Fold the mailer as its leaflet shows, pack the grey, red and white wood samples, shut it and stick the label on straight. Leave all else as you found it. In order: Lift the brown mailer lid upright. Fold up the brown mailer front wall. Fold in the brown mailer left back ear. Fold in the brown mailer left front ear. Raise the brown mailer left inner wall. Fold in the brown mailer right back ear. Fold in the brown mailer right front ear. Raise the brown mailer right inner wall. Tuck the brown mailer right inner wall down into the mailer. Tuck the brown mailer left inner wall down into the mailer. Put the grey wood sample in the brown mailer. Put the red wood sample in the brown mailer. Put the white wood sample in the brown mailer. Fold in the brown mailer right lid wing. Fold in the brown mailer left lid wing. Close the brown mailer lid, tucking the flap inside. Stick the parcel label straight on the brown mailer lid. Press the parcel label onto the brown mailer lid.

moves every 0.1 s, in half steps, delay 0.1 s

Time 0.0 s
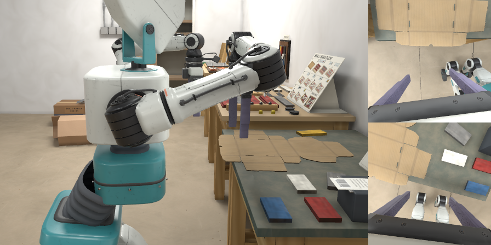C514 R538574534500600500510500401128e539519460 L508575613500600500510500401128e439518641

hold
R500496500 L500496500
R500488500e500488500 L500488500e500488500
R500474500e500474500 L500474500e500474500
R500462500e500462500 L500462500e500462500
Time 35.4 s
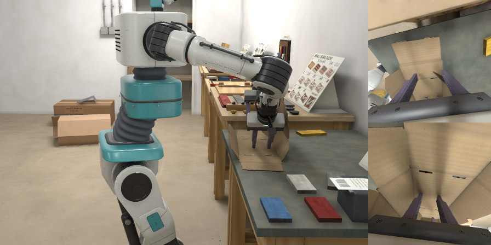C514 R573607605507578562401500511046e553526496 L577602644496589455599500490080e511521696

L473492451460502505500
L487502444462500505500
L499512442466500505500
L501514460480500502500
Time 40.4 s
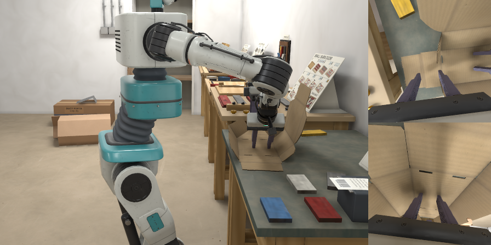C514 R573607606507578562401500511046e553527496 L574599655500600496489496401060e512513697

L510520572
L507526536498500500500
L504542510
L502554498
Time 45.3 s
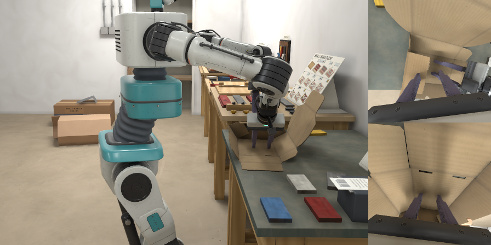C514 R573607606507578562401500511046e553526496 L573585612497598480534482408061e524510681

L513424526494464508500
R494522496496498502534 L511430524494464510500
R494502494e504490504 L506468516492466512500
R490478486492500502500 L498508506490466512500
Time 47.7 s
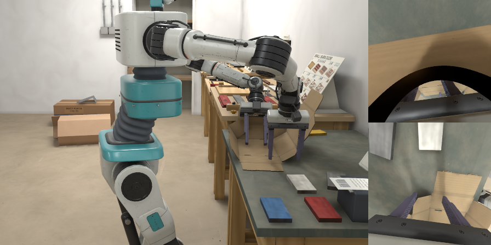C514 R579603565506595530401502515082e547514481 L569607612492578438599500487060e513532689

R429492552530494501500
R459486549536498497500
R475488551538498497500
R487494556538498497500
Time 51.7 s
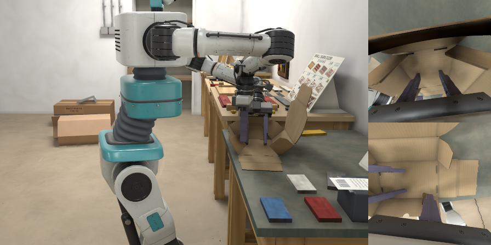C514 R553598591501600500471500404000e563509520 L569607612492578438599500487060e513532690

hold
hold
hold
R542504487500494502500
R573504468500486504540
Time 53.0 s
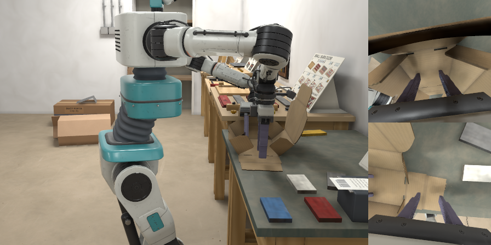C514 R562601551500600506489506401060e546507479 L569607612492578438599500487060e513532690

R502544490500500502500
R504554500
R504538510500500500500
R504512518
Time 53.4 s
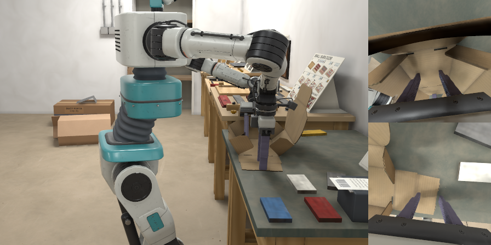C514 R562609550500600505489505401061e547511480 L569607612492578438599500487060e513532690

R505504522
R504502520
R504500514
R504496514
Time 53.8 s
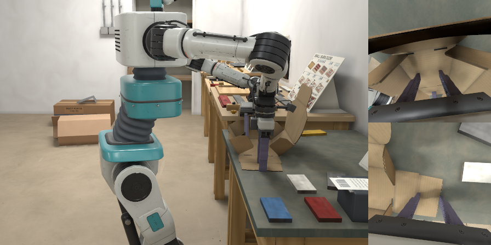C514 R562609552500600504489504401062e548511482 L569607612492578438599500487060e513532690

R504492514
R504490514
R504486514
R504482516
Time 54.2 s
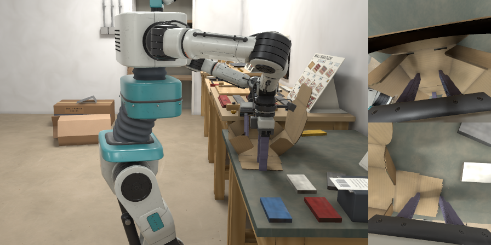C514 R562608552500600504488504401062e548511482 L569607612492578438599500487060e513532690

R504480518e502486502
R504476520
R505474524
R505470530
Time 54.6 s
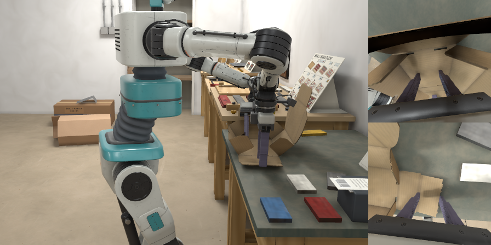C514 R563604553500600503488503401063e549508483 L569607612492578438599500487060e513532689

R507468538
R507470544506500500507
R507474550
R507484546
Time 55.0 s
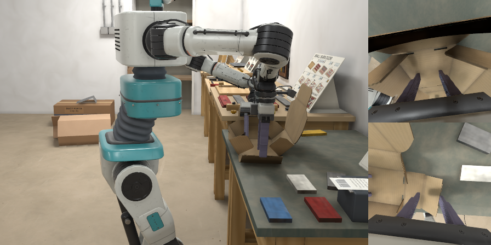C514 R563596558500600502488502401063e552505487 L569607612492578438599500487060e513532689

R502504510
R497526466
R497544452
R497552460
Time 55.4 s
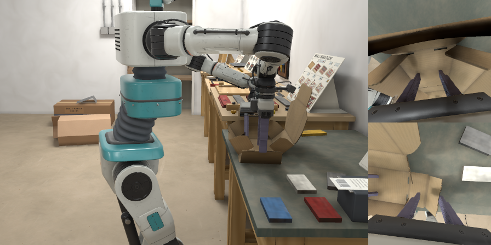C514 R563597556500600505488505401060e548507482 L569607612492578438599500487060e513532689

R500552478
R502542494
R504502520e514496518
R507462542e523478530
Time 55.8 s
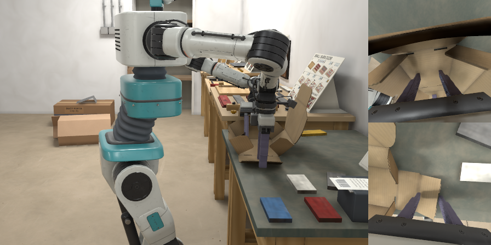C514 R562606553500600506488506401060e548510482 L569607612492578438599500487060e513532690

R509438558
R512432574
R512434580
R512436584504498500500
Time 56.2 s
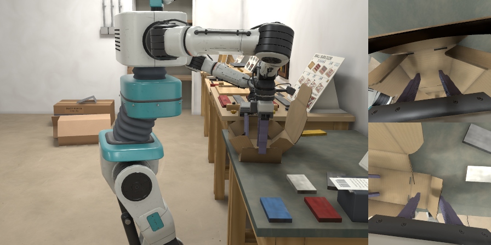C514 R564593565500600505488505401061e554504492 L569607612492578438599500487060e513532689

R512448590508498500500
R512460594510500498500
R512480596512500498500e519490564
R512498598514500500500
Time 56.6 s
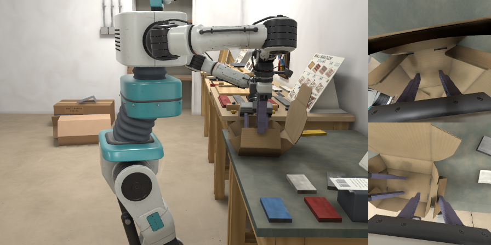C514 R566582587501599511489511401061e560500506 L569607612492578438599500487060e513533690

R514520596514500500500
R512526584514500498500
R507494526506500496500
R499448468496500494484
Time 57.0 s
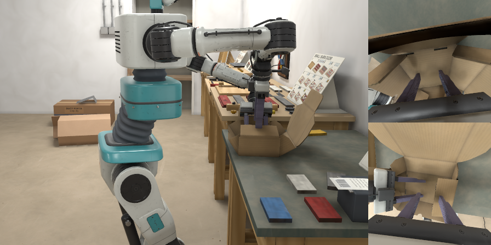C514 R568584603502598518489518402060e562502516 L569607612492578438599500487060e513533690

R497428434492500494500
R494438426490500494500 L498522500504500500540
R494464412486502492500 L498498502506500500540
R492486396484502490500e477476437 L500470506508500498540
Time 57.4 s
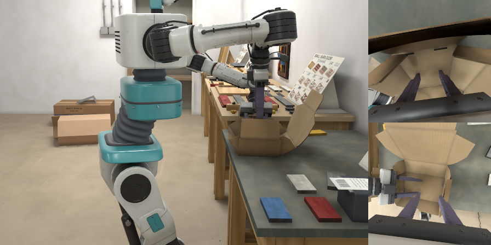C514 R566570586508599511489512401044e558494505 L569607612492579439599500487061e513532690

R489498390486502490500e470482429 L504442518518500498540
R488500392486502492500 L507432532530498495540
R490508394486502492500 L507436540534498495534
R490516396488500490500 L509440544534500497500
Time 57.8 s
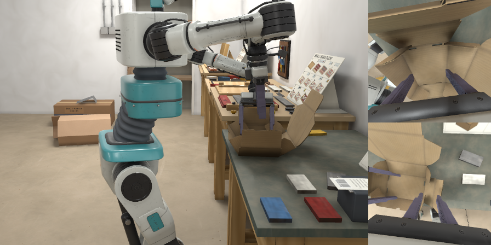C514 R564570563515599501488503401044e551492488 L571594618495589455599499488128e515518693

R490532402492500488500 L509450546534500497500
R490548414496500486500 L509462548534500497500
R495556446498500488500 L509480554534500497500
R498558480498500488500 L511492560534500497500
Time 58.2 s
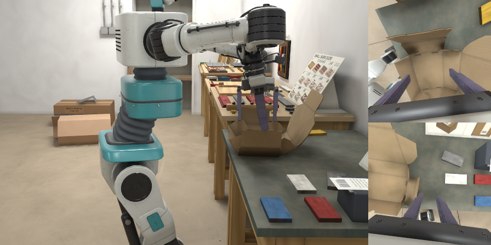C514 R562578546524597498489500401044e541499474 L572585627497597476599500489128e518507691

R500566500496500486500e520524518 L511498562532500497500
R500572508498500486500e529526531 L509500556530500497500
R500546506e516520518 L505504534520500498500
R500516502 L502510514e504492494
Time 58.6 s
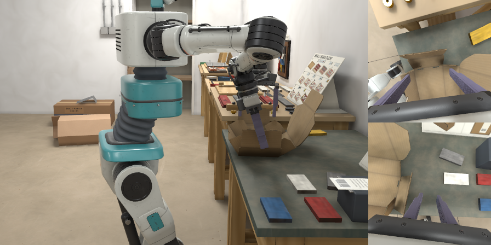C514 R562592546532594496489499401044e545504478 L575585640500600499599500489128e519503689

R500500500500500498500 L500514504502500500500e504500496
L500516500e504506496
R500502500 L500514498
hold
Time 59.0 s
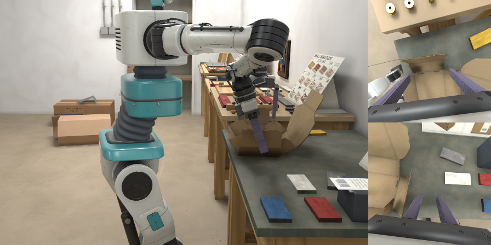C514 R562592546534594496489500401044e545504478 L575588641500600500599500489128e520503688

hold
hold
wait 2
R498500500
L498500500
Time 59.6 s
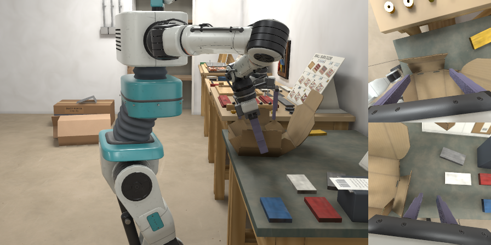C514 R562592546534594496489500401044e545504478 L575588640500600500599500489128e520503688

hold
R500500500
hold
hold
R500500500500500500523 L508504498
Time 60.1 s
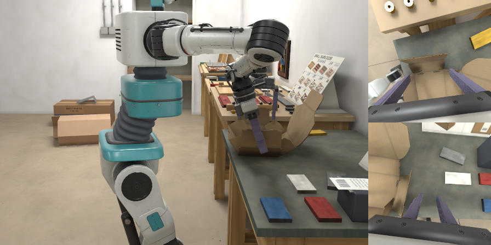C514 R562592546534594496489500401044e545504478 L575588640500600500599500489128e519503688

R500496504 L514508498
R503484524500500488500 L512512498500502500500
R503472548497502476500 L504512500500502500484
R506464570495502474500 L496514498
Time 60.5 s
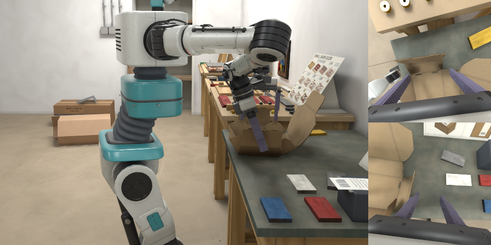C514 R562589551542591495488500401067e550504485 L577589640501600500599499488128e521504687

R510464576497500474500 L490518496498500502464
R505478548500500484500 L486520494
R500494516 L478526490500500506464
L478528486
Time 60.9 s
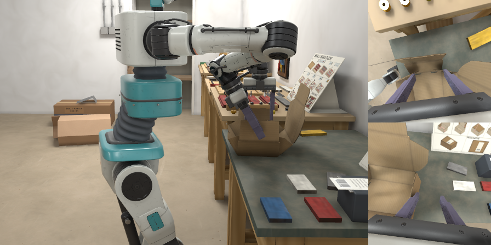C514 R563584562552585494488500401067e558504501 L576590640503600500599497489074e520504688

L482526484498502506484
L482524484
L486522488498502506487
L492518488
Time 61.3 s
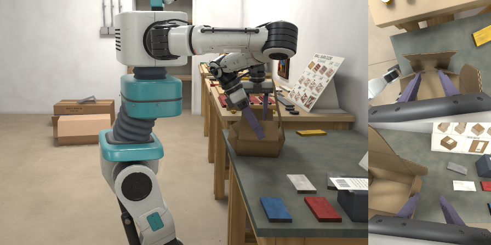C514 R563584562552585494488500401067e558504501 L573593637502600500599498489044e520505688

L496514490500502504489
L498516490
L496516492
hold
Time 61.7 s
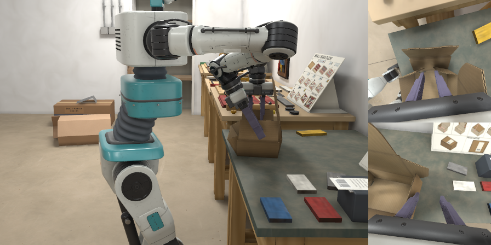C514 R563584562552585494488500401067e558504501 L573594635502600499599498489033e521506687

L496512498
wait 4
R502502500
hold
R504502500
hold
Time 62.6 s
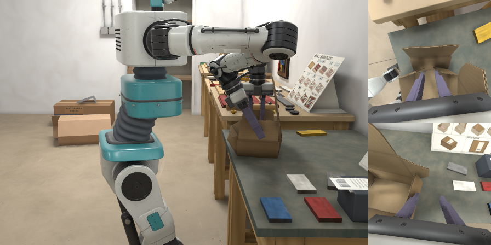C514 R563584562552585494488500401067e558504500 L573594635502600499599498489033e521506687

R502502500
L498510498
L510502498502504504500
L524492497502506504500
L532488497502506504500
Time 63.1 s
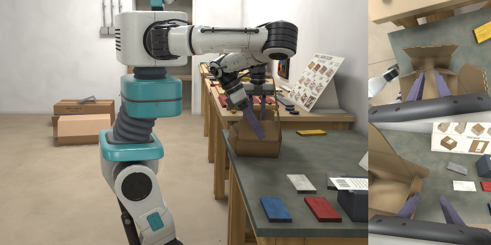C514 R563584562552585494488500401067e558504500 L575593635501600499599499487033e522506685

L532488499502506502500
L532490499500506500500
L532492501500506500500
L530496503
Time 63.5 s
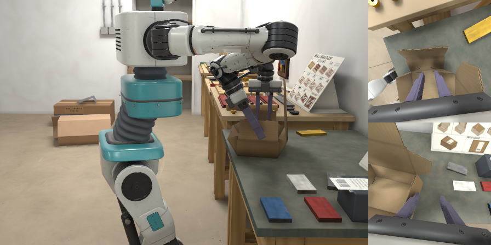C514 R563584562552585494488500401067e558504500 L583590635500600500598500483033e525506680

L528496501500504500537
L516490504
L502484506500502500540
L482486510500500500540
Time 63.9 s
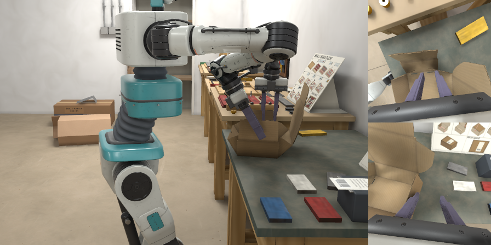C514 R563584562552585494488500401067e558504500 L586588636500600500598500481067e526505678

L466494513500500500540
L460500513500500500540
L464504507500500500523
L478504502
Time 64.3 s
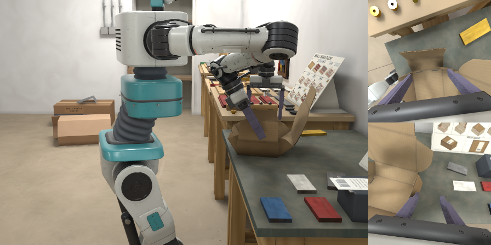C514 R563584562552585494488500401067e558504500 L579587638501600500598499481128e522504685

hold
hold
hold
L516506516500502502500
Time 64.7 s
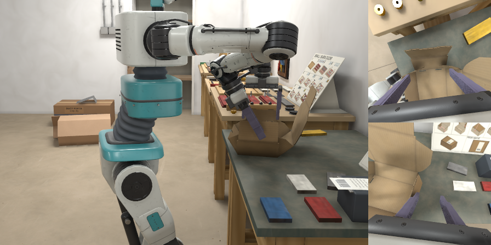C514 R563584562552585494488500401067e558504500 L578587638501600500598500481128e521504685

L531514529
L524518521
L508518508500500500477
L496516498
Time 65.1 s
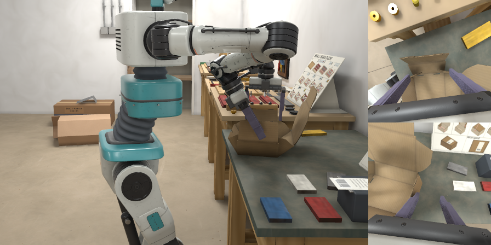C514 R563584562552585494488500401067e558504501 L583589642500600500598500480128e522506684

L488516496500500502460
L486518490500502502460
L484520486498504504460
L488518486498504504480
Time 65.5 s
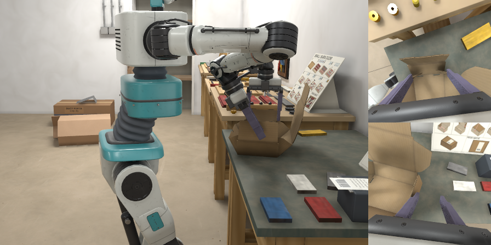C514 R563584562552585494488500401067e558504501 L582590642502600500598499480090e522506685

hold
L494516494
hold
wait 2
L492516486500502506486
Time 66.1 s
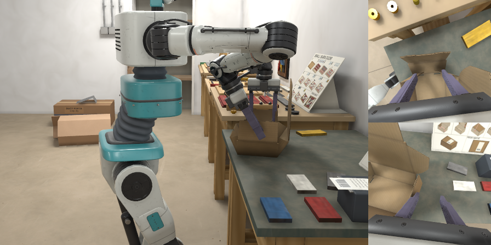C514 R563584562552585494488500401067e558504501 L581590641502600500598498479080e522506685

L490516480500504506470
L490520478498504504500
L490526482498504504460
R498502504500504500500 L490530488498504504462
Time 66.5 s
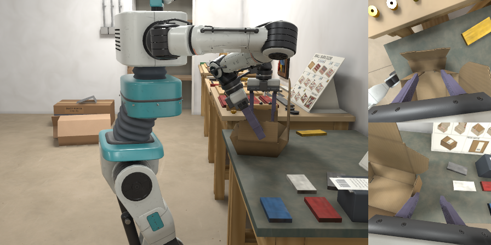C514 R563584562552585494488500401067e558504500 L580591638501600500598499478052e522506684

R492500506500510500500 L494524490500504504474
R486500506498512500500 L492522494
R486502506498512500500 L492522494502502504495
R488502506500512500500 L492522494
